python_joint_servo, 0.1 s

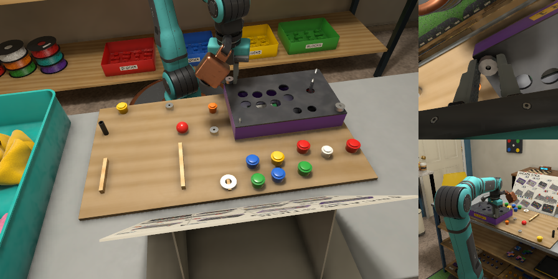R joints -3 -17 122 1 76 38, 467 30 88, 0 1 -100, 57 82 1, 24. Camera 1074 -308 610, -61 25 -75, 45 89 -6
arm.servo_j([-0.054, -0.299, 2.121, 0.012, 1.321, 0.658])
arm.gripper.move(0.024)

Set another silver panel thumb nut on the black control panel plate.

arm.servo_j([-0.054, -0.296, 2.120, 0.009, 1.323, 1.322])
arm.gripper.move(0.011)
